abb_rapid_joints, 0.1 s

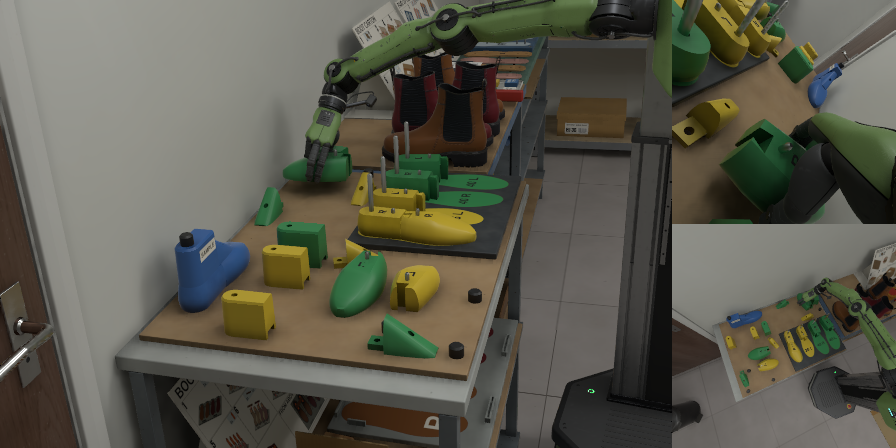R joints -50 81 28 55 66, 194 -789 65, 3 -26 -97, 99 14 0, 77, tips 15 2 125, 23 91 126, 6 96 125, -10 42 56. Torso joints 727. Base. Camera 1840 38 746, -82 -40 -41, -41 91 -7
MoveAbsJ [-50.0,81.3,27.6,55.3,65.7], vmax, fine, tool0;
g_MoveTo 76.6;
Set_thumb [15.2,1.8,125.0];
Set_index [23.5,91.0,125.9];
Set_middle [6.2,95.8,125.3];
Set_ring [-9.9,42.2,56.2];
Set_torso [726.9];
Set_base [0.0,0.0,0.0];

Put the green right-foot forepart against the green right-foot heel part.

MoveAbsJ [-50.0,81.3,27.5,55.5,65.8], vmax, fine, tool0;
g_MoveTo 61.9;
Set_thumb [16.8,50.8,116.0];
Set_index [21.6,67.1,124.9];
Set_middle [6.0,67.9,121.4];
Set_ring [-9.9,41.5,56.6];
Set_torso [731.9];
